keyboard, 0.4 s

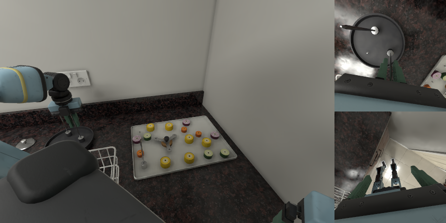R 246 335 70, 3 100 3, 82 0 -57, 110. L -426 433 536, 1 100 0, 95 -1 31, 15. Base. Head 35 34. Camera 554, 0 56 83, 100 0 0

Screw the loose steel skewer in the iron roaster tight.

L> q24
